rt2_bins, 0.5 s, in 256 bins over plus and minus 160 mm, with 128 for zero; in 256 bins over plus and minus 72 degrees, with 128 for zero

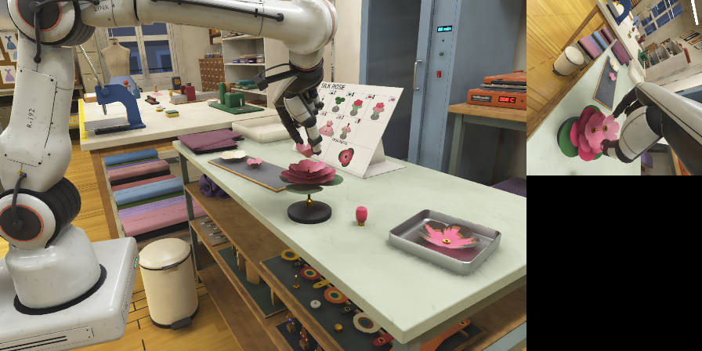R 625 73 187, 33 7 -94, -16 99 1, 37, tips 21 26 176, 21 106 178, 9 64 90, -14 60 80, -31 59 72. Base. Camera 364 -680 398, 19 92 -34, 97 -22 -6

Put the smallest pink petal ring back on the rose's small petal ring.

0 128 127 120 129 128 127 213 128 128 128 128 128 128 128 128 128 128 128 128 128 128 128 128 128 128
